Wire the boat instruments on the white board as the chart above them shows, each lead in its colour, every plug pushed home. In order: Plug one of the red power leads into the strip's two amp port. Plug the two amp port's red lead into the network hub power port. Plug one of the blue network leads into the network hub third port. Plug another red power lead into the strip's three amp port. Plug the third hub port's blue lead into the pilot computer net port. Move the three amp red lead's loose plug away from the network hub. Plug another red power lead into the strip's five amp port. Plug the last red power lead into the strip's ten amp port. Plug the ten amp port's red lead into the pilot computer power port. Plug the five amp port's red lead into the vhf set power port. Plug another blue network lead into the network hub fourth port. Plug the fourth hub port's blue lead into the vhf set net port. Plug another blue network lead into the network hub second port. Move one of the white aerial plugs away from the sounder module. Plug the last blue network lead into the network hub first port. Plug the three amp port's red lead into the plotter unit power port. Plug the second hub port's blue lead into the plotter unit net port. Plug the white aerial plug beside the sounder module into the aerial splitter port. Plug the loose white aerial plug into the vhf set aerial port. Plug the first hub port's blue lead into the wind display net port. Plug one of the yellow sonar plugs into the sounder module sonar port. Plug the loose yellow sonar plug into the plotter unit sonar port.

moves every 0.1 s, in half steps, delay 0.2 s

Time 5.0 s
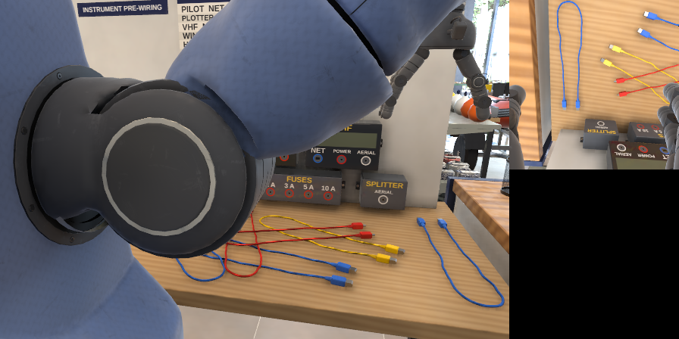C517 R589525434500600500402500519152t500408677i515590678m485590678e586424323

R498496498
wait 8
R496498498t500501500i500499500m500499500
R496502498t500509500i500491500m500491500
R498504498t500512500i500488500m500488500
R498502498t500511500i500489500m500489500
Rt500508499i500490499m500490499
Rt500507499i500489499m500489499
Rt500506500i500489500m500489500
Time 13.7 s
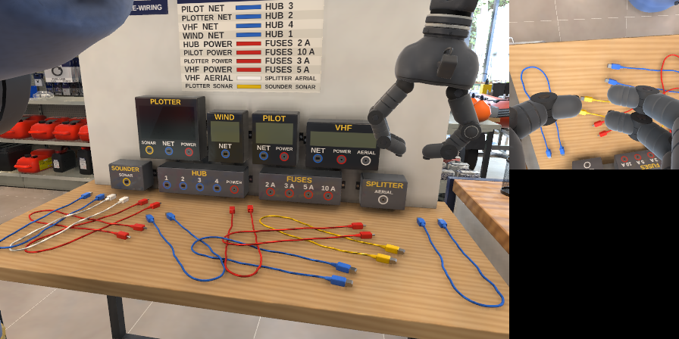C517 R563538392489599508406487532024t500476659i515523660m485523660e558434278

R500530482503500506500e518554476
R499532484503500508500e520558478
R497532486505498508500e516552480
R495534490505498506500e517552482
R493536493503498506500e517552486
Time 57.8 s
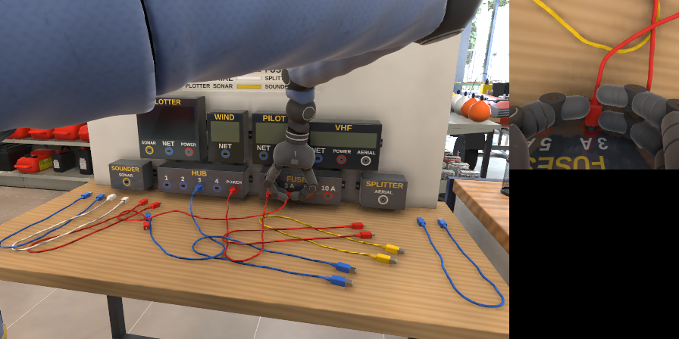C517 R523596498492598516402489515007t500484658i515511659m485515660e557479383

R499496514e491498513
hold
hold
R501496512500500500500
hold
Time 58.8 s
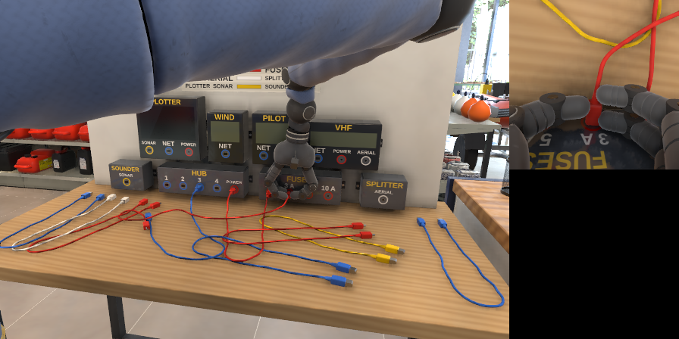C517 R524596499491598516402489516007t500484658i515511658m485515660e556479384

R496484496t500495500i500508502m500504500
R493466489t500496501i500506502
R476452480500498500500i500502501
R452450476500494500500t500500501
R422460477498490498500t500501500i500499500e487476513
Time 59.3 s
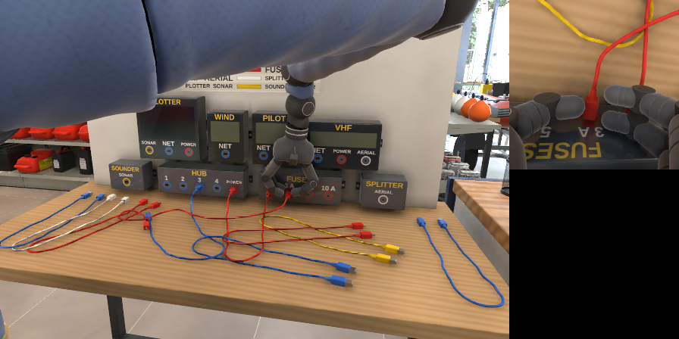C517 R523592498491598516402489515018t500479659i515520660m485519660e557478383

R396474479498486496500e478480528
R382484478498482496500m500499500e471484539
R379490477496478496500e468486543
R379490477497476494500e464488547
R378492479497474494500e458488552
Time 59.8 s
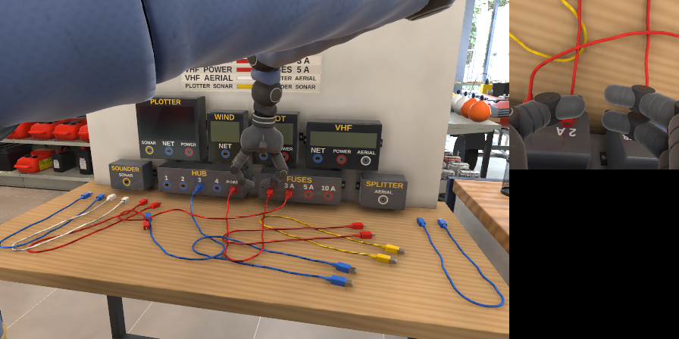C517 R498585492492599514400492503017t500479659i515519660m485519660e554471385

R378492479498474496500e453484554
R378490479498474496500
R378490479498474496500
R378492479498476496500
R382496478500478496500e439488558
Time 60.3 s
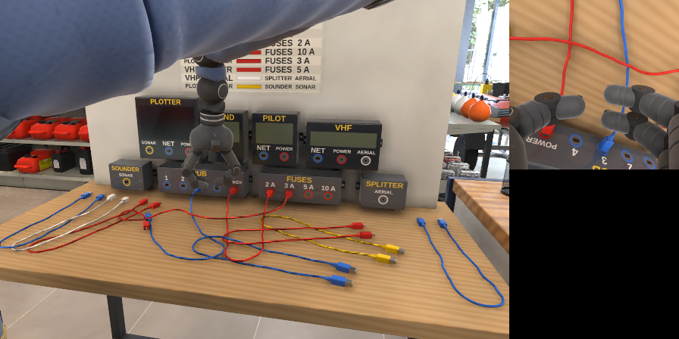C517 R466583487494599511402497480017t500479659i515519660m485519660e542466399

R386498480500480496500e437488556
R396504481500482496500e440496551
R412514482500486498500e448508545
R431520486500490498500
R449522488500494500500
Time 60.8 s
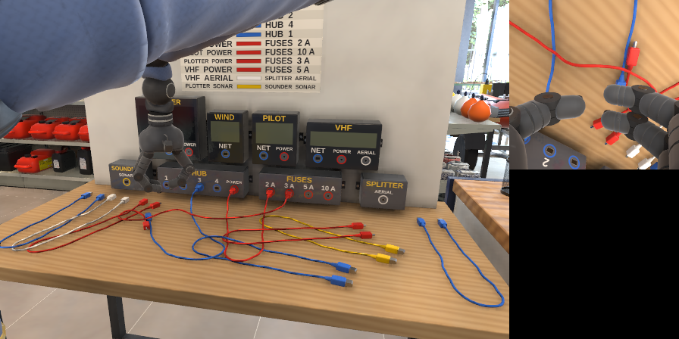C517 R437584482497599510408501462017t500479659i515519660m485519660e525462414

R467516491
hold
R496498498
hold
Rt500499500i500501500m500501500
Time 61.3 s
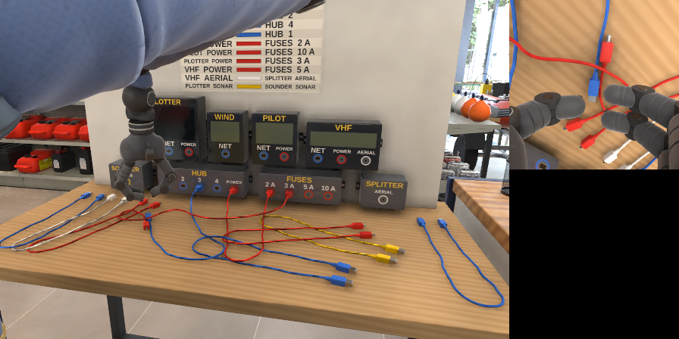C517 R428588480497599509409501459017t500479659i515519660m485519660e518465420

R495506508500504500500t500497500i500504500m500504500
R488518521500512498500
R488538521500516498500
R493556511500514500500i500501500
R501560494500510500500e503542510
R504552482e508532503
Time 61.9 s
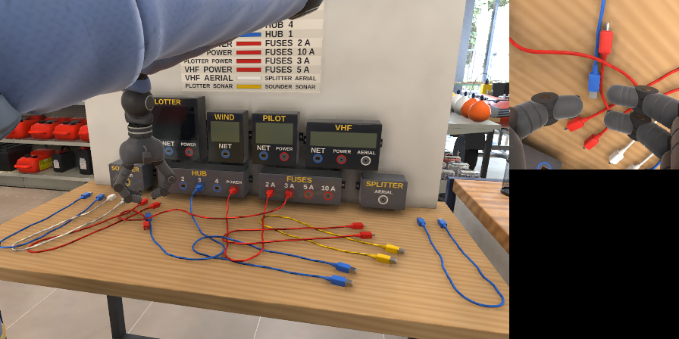C517 R426592484498600509406501465023t500476659i515522660m485522660e515468424

R506532473
R509512467
R504496480
R496486504
R495488516
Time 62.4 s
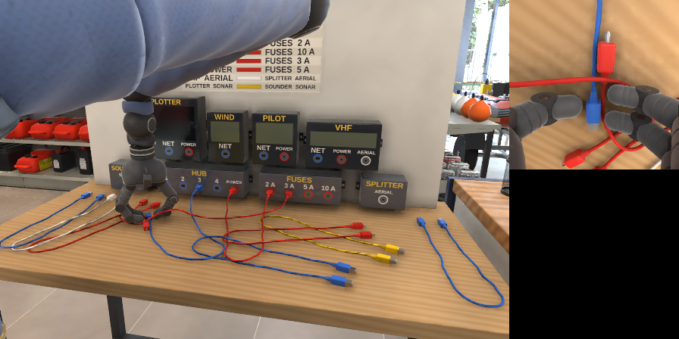C517 R428604479498600509405501469024t500476659i515523660m485523660e517475424

R507494513
R519498508
R523500506
R514502505
R502504502
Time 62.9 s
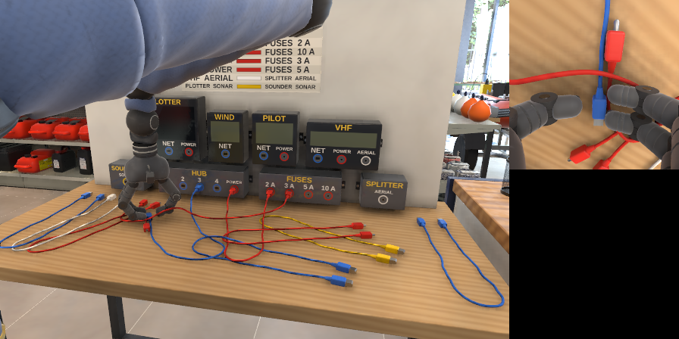C517 R430602482498600509405501469024t500476659i515523660m485523660e518475423

R494502499
R494502497
hold
hold
R498498498t500501500i500499500m500499500
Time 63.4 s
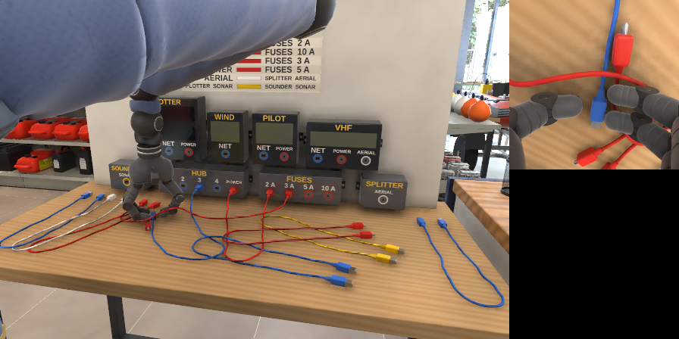C517 R432603482498600509405501469024t500476659i515523660m485523660e519475423

R496502496t500506500i500495500m500495500
R492504497
R494504497i500495500m500495500
Rt500503500i500496501m500495500
Rt500503500i500496501m500495500
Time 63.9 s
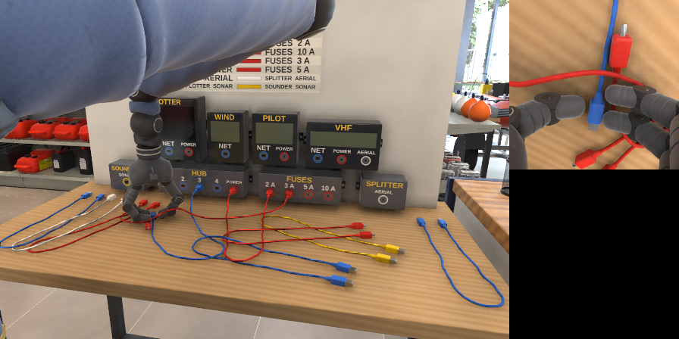C517 R431604482498600509405501469016t500480659i515519659m485519660e518476423

Rt500498500i500496501m500501500
Rt500507495i500494497m500493496
Rt500516489i500487493m500486492
Rt500523485i500483490m500480489
hold
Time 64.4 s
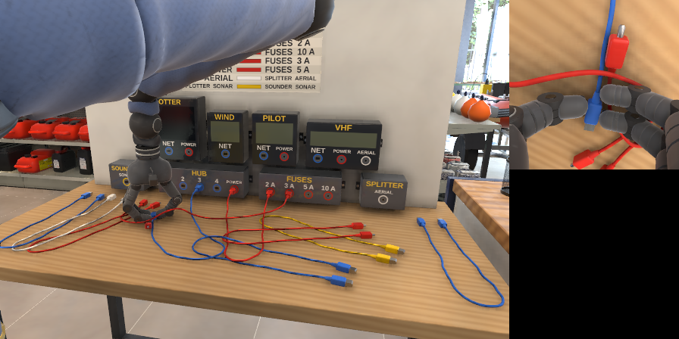C517 R431604482498600509405501469010t500482658i515514659m485516660e518476423

hold
Ri500483491m500480489
Rt500522485
Rm500479489
R498496500
R498478498e502486496
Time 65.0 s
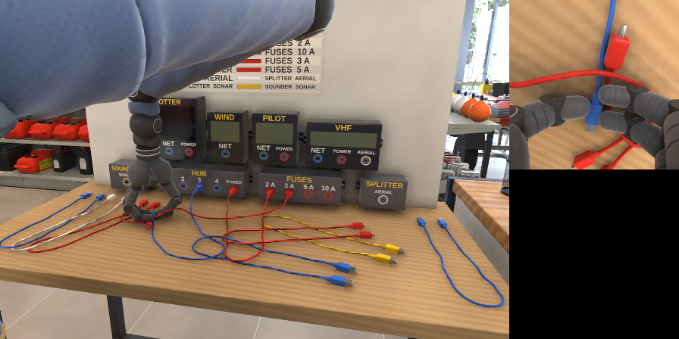C517 R431604482498600509405501469007t500484658i515513658m485516660e518476423

R498454498e503474492
R498428498500504500500e505456486
R498408498500506500500
R502388500500510500500
R514380499500514500500
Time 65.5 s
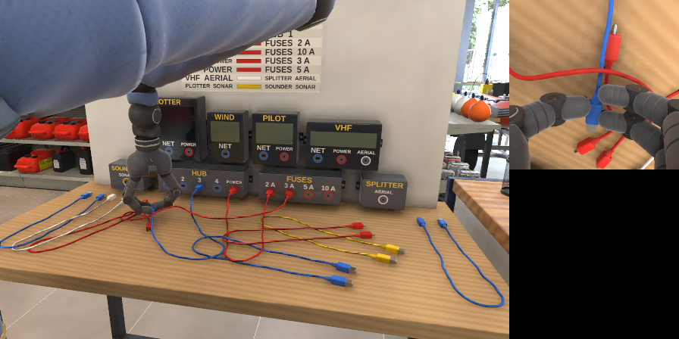C517 R431596482498600509405501470007t500485658i515513659m485516660e519470422

R544390500500516500500e528442455
R574410501500516498500e539444444
R601440503500518498500e543442436
R615470506500520500500e551464435
R623488505500520500500e559494439
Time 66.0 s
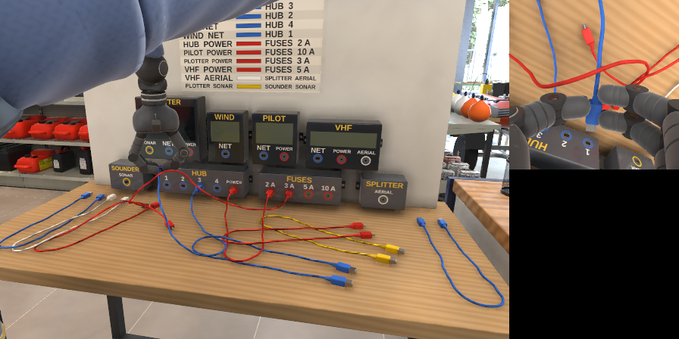C517 R440568482499599511402501482007t500485658i515513659m485516660e525454411

R625496505500518500500e561512442
R625494505500518498500e555514445
R623496505500518498500e550516449
R617498510500516498500e544516454
R612498516500514498500e535518465
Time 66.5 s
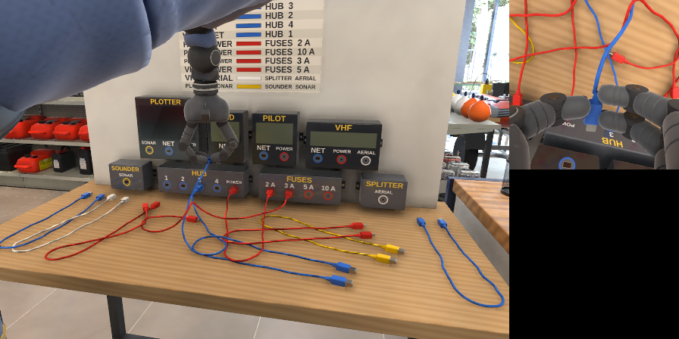C517 R473565483500599510400501499007t500485658i515513659m485516660e540450394

R595504528502510498500e519516484
R570508540502506498500
R540510547
R516510543500502498500
R502504526
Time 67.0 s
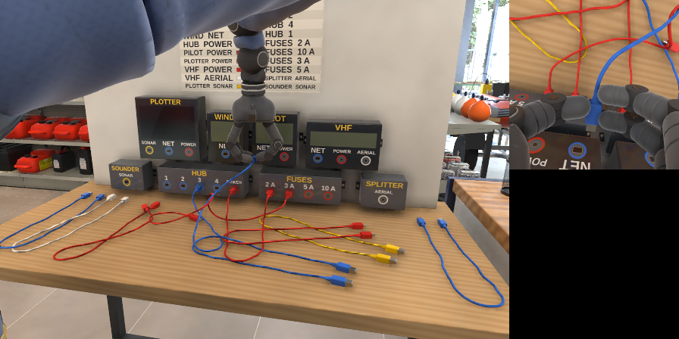C517 R501566489501599510401500510007t500485658i515513659m485516660e547454386

R497498508502500498500
R498496498
hold
hold
R499500512500502502500
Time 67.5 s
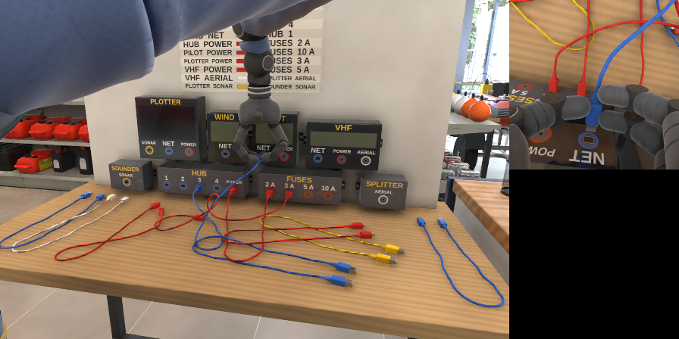C517 R504568495502599510401501511007t500485658i515513659m485516660e545455390

R500500522
R502498524
R502496520502500500500
hold
R498496502
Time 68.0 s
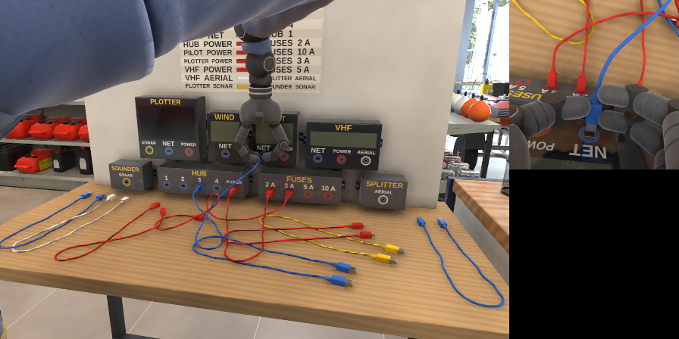C517 R504568499501599510401500512007t500485658i515513659m485516660e544456392

hold
Rt500523484i500482489m500478488
hold
R499498506
R499498514
R500496518
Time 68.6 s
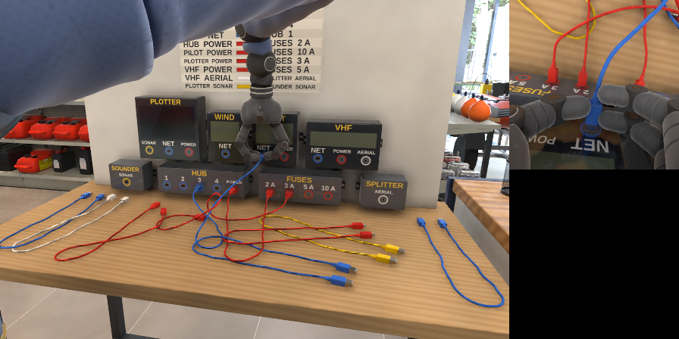C517 R505568501502599511401500512007t500485658i515513659m485516660e543457393

R502496518
R502498518e489500513
R501498514
R499498512
hold
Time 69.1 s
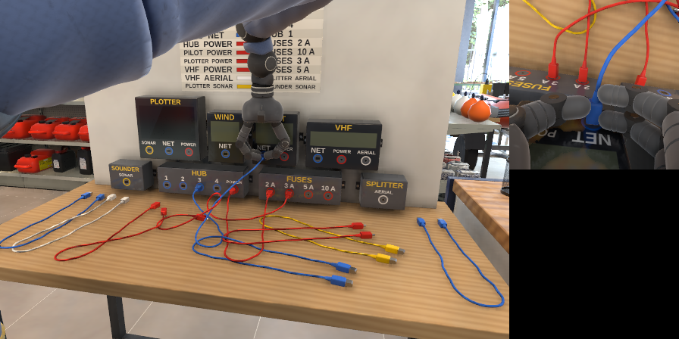C517 R505568503501599511401500512007t500485658i515513659m485516660e542456395

hold
R498498504t500520486i500484491m500480489
R498498498500500500500t500511492i500492495m500489494
Rt500499498i500503499m500499498
R496494498t500495500i500506501m500503500
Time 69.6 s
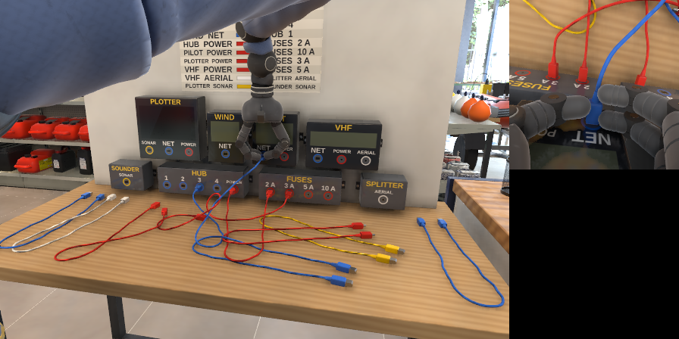C517 R505568503501599511401500512007t500485658i515513659m485516660e542456395

R495476492t500495500i500507501m500504500
R491458485500504500500t500495501
R472450474500516500500t500498501
R449458466500530500500
R429476464498550500500t500501500m500499500e485490511
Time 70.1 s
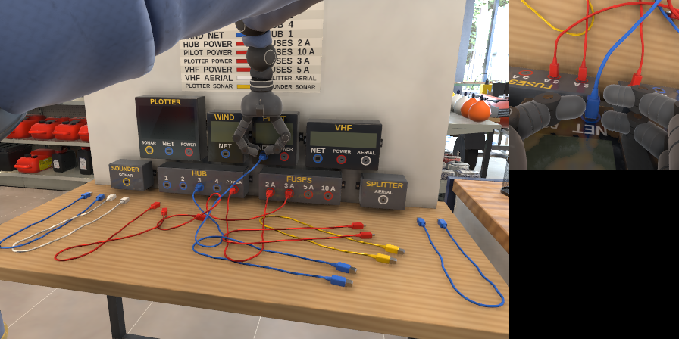C517 R504563501501599511401500515018t500479658i515519660m485519660e542454393

R417496465498566500500i500499500m500499500e476496526
R415516467498574500500
R423530469496576500500
R433544474496580500500
R440556475498582500500e474538546
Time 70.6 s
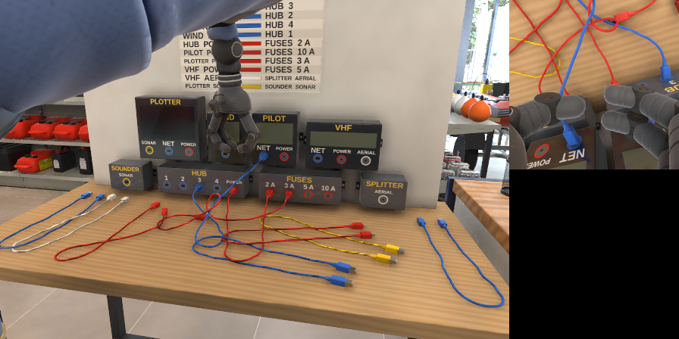C517 R485561493507599509423500563017t500479658i515519660m485519660e539452396

R444562477498582500500e470526543
R444564477498580500500e465516541
R444562475498572500500e463506537
R446560477500562502500e467506533
R454548478500548502500e478518526
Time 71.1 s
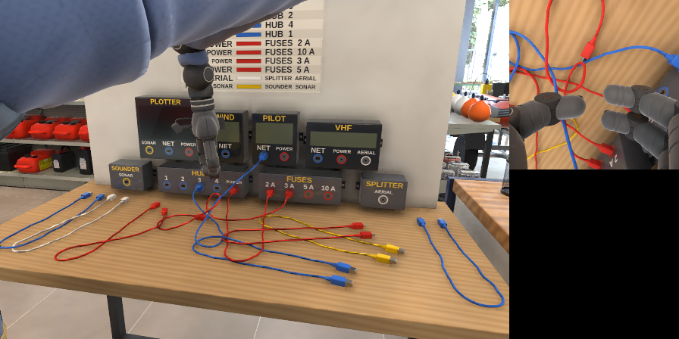C517 R470577486511599500485501599017t500479658i515519660m485519660e530458408

R464538481500534500500e488528521
R477522488500518500500
R487508493
R494498497500502502500
R498496498
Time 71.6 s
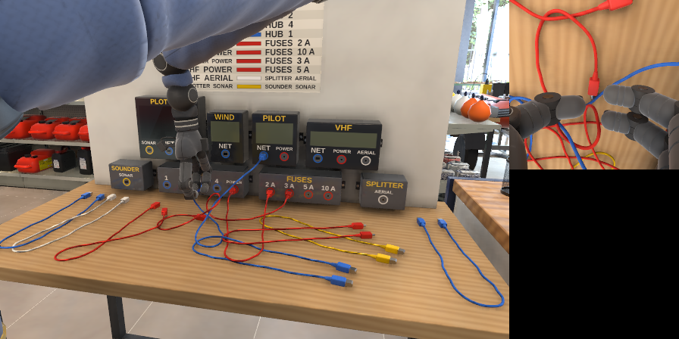C517 R460588482510599497518501598017t500479658i515519660m485519660e524462414

Rt500499500i500501500m500501500
R486500503500498502500t500497500i500504500m500504500
R466504507502498504500
R462520507503498506500
R476542504503496508500t500499500
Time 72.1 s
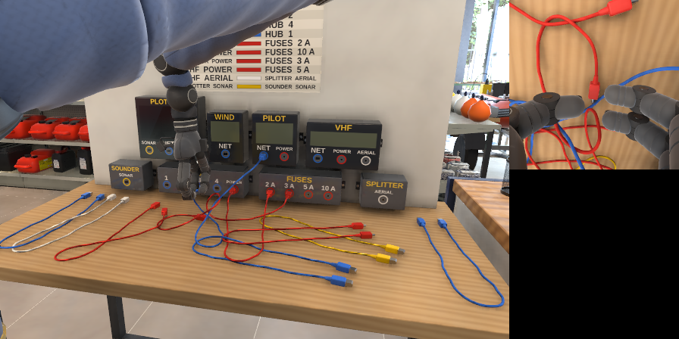C517 R459589482508600497518501598020t500478659i515521660m485521660e525462415

R492560499503498508500e514546503
R500564498e508542505
R513548493
R533522489
R541504486
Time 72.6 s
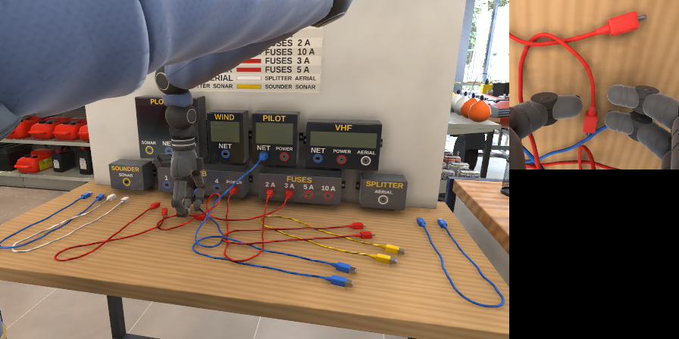C517 R455602483503600499517501599024t500476658i515523660m485523660e525471417

R535498489
R514498495
R488496501
R478496504
hold
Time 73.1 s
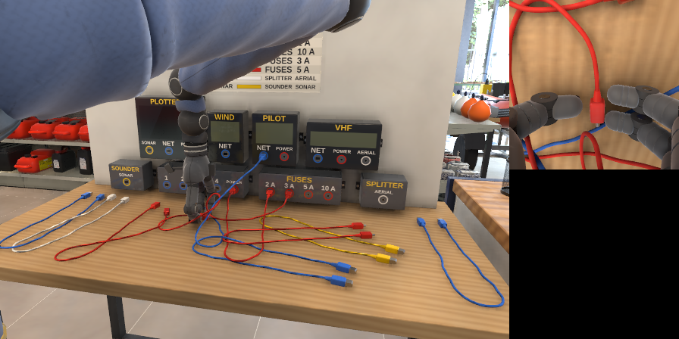C517 R462604481503600499517500599024t500476659i515522660m485523660e531473413

hold
hold
hold
R502498500500490500500t500502500i500499500m500499500e498494500
R506498499500480502500t500505500i500495500m500495500
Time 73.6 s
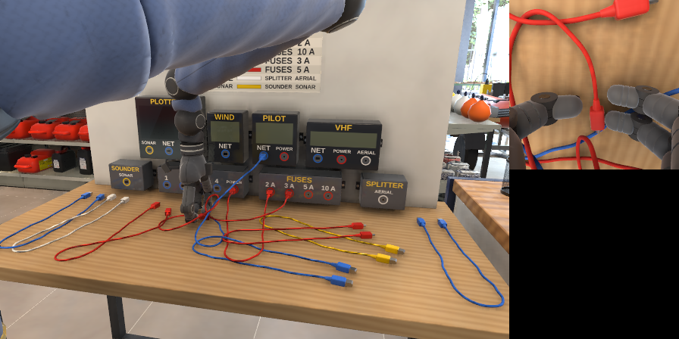C517 R460604482503600499517500599024t500476659i515522660m485523660e529473414

R506498499500474502500t500505500
R508498499500476502500t500504500i500495500m500495500
R504498500500486500500t500503500i500495500m500495500
Rt500503500i500495500m500495500
Rt500498500i500495500m500501500
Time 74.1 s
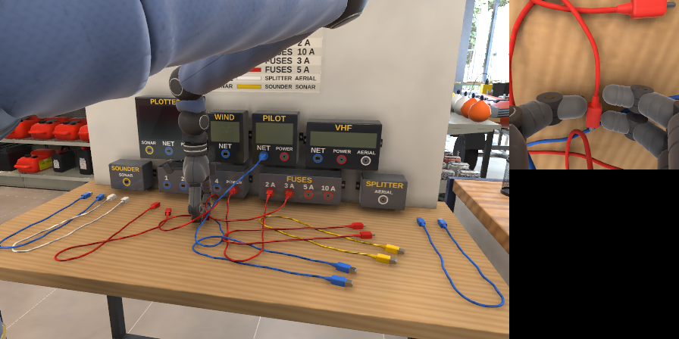C517 R462604482502600499499501600014t500481659i515517660m485518660e530472413

Ri500495500m500501500
Ri500495500
Ri500495500
Ri500495500
Ri500495500
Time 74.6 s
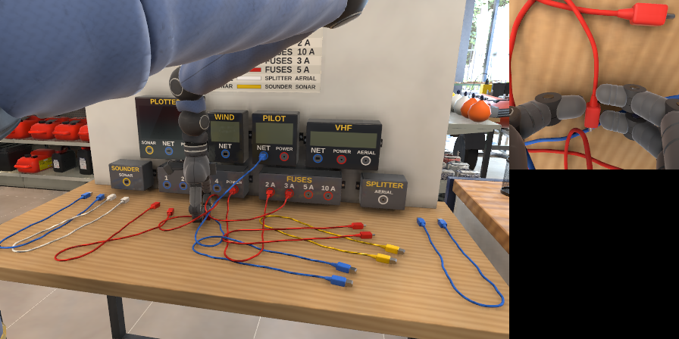C517 R462604482502600499498501600011t500480659i515510660m485517660e530472413

Ri500495500
Rt500505498i500497498m500497499
Rt500511495i500493495m500492496
Rt500513494i500492494m500490495
Rt500514492i500489493m500488494
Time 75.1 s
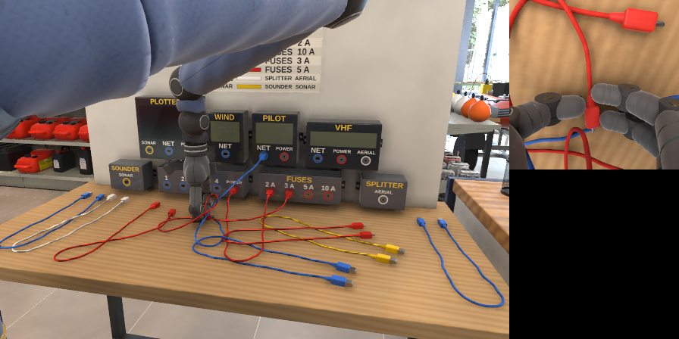C517 R462604482502600499499501600008t500480658i515506661m485517660e530472413

Rt500516491i500488493m500487494
Rt500518490i500486492m500486493
Rt500518489i500486491m500485493
Rt500519489i500485491
Rt500519488m500484492
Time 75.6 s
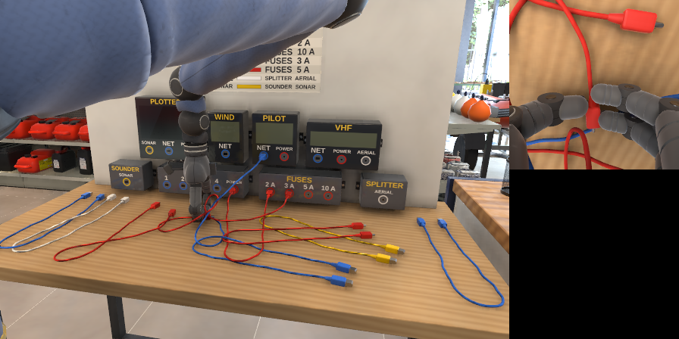C517 R462604482502600499499501600006t500482659i515506660m485516660e530472413

Rt500520487i500484490
Rt500521487m500483491
R486494497i500483490
R467490495t500521486i500483489m500482491
R457470494t500522485i500482489
R457444494m500481490e484472505
R467434491500490500500t500523484i500482488e490460497
R480444484500478500500i500481488m500480489e497464490
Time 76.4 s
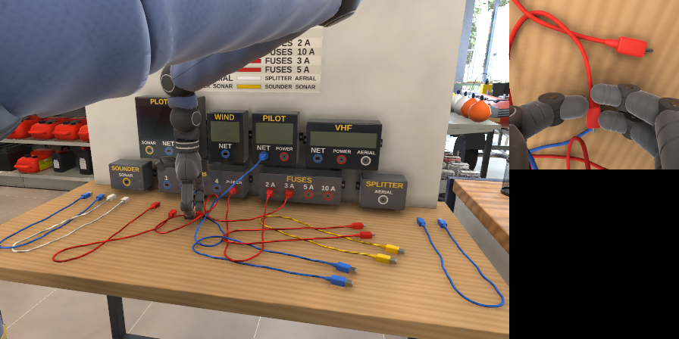C517 R456600481502600499499501600005t500483659i515506660m485516660e528471414

R490460477500460500500t500525483i500480487m500479489e503472488
R492474473500442500500e503474488
R491486471500428498500e501476490
R489494467500418498500e503480490
R489496467500414500500e501480490
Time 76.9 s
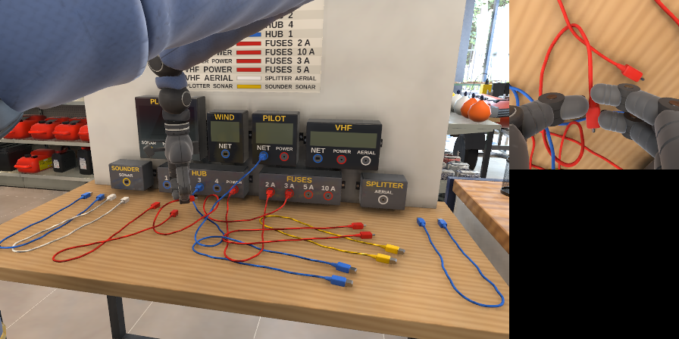C517 R452589476502600501464500593005t500483659i515506660m485515660e527460412

R491498469500414500500
R491500469500414500500
R491500471500414500500e505486490
R492502473502414500500e501484490
R490500475502412500500e503486490
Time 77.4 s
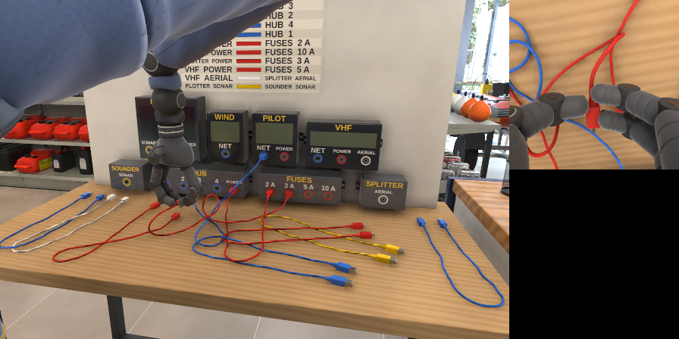C517 R450589468501600503409500540005t500483659i515506660m485515660e527455409

R492500475502412500500e507488487
R492500475502412500500
R494500474502414500500
R492500477500414500500e505492492
R492500479500414500500e503488492
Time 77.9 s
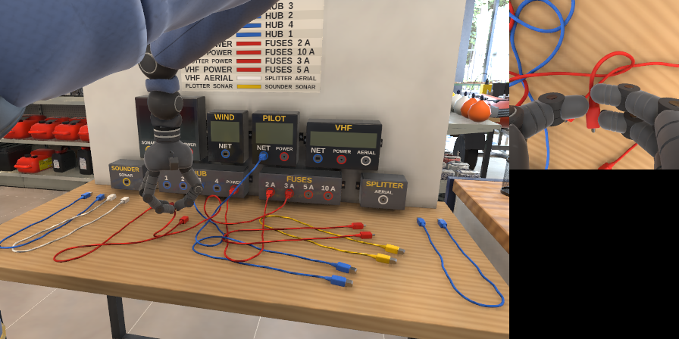C517 R448590462499600505408501462005t500483659i515506660m485515660e528450406

R492500479502414502500e503488490
R492502477502414502500e511506491
R494500476500412502500e523528492
R494500476500412502500e521524492
R494502476500414502500e504506498
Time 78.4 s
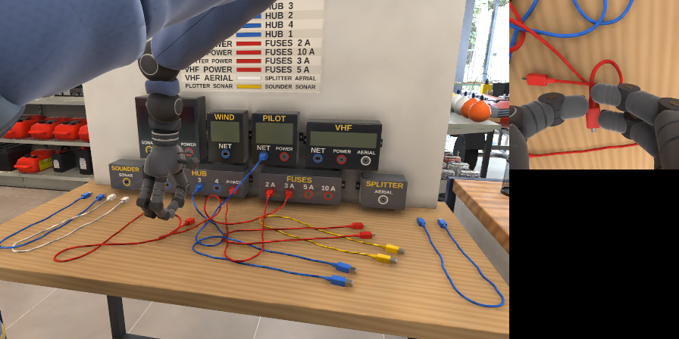C517 R447591456495600503463501407005t500483659i515506661m485515660e529447404

R490500479500414500500e494492503
R490500477500412500500e490488503
R490500477500412502500e498500502
R492500477500414502500e510522503
R494500478500414502500
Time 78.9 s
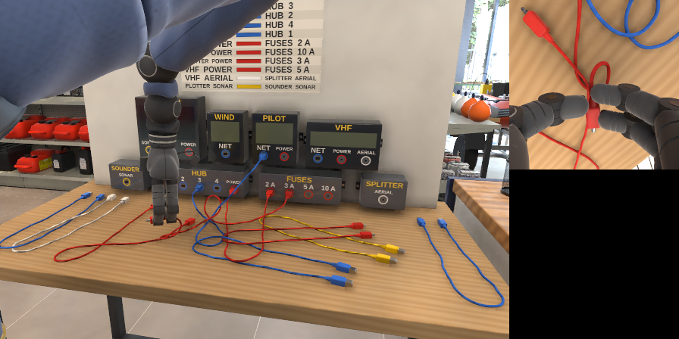C517 R445591450494600498542500409005t500483659i515506661m485515660e529448403

R494504476500414500500
R490500477500414500500
R488500475498412500500
R490502475498412500500e495514512
R492504473500414500500e495518512
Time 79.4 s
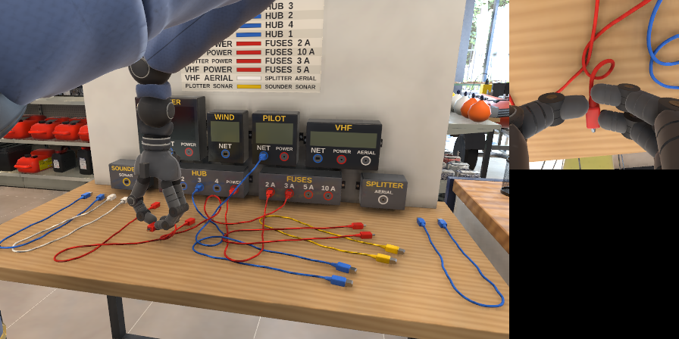C517 R444592444496600493594501466005t500483659i515506661m485515660e528448405

R494506472500414500500e485502513
R490506473500412500500e473488516
R487508471498412500500e471488517
R487510469498414498500e472490519
R487514471500420498500e474496518
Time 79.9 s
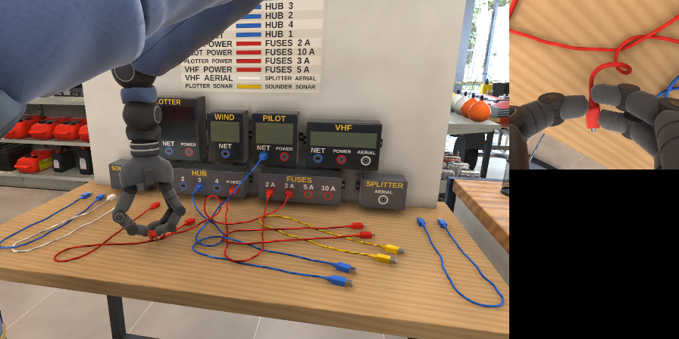C517 R442594437503600492589501545005t500483659i515506660m485515660e523448409

R488516473500428500500e479500516
R490520475498446500500e485508515
R492524479498464500500e487516517
R492526481500480500500
R493520485
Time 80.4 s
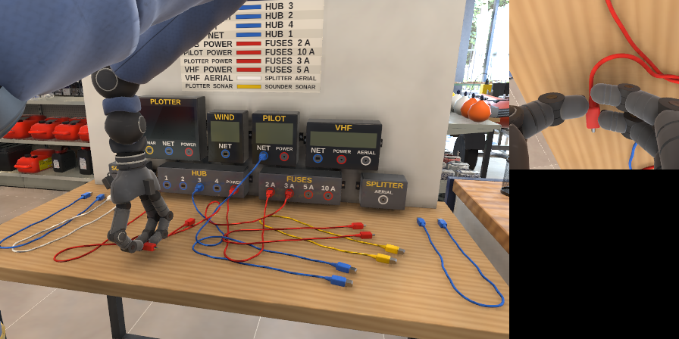C517 R439599430508600495545501589005t500483659i515506661m485515660e516446414

R493512489
hold
R496500498
hold
hold
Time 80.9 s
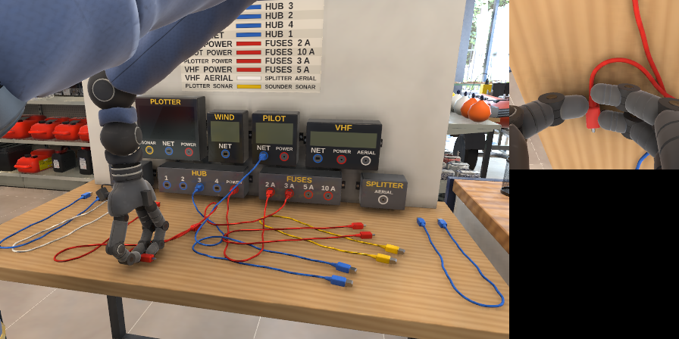C517 R438603428508600495540501592005t500483659i515506661m485515660e514449417

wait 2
Rt500518488i500489491m500485492
Rt500506495i500503497m500496497
Rt500498499i500512499m500503499
Rt500497500i500513500m500504500
Rt500496500i500512501
Ri500506501
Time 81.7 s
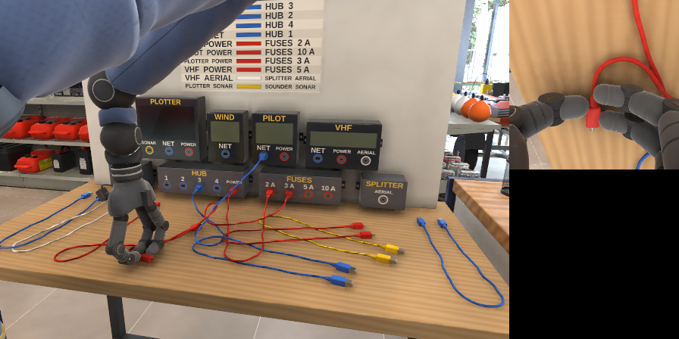C517 R438603428508600495540501592008t500483658i515510659m485516660e514450417

R498498498t500499500i500501500
Rm500499500
R498496498
R498490496i500499500
R497474492
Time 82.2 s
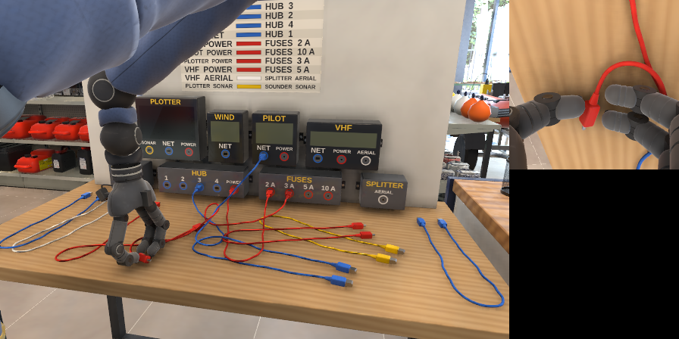C517 R438603428508600495540501592018t500479659i515520660m485519660e514450417

R497460490500504498500
R502458496500520498500m500501500
R507464505500538500500
R509472515500556500500e530494473
R512476521498572500500e530498475
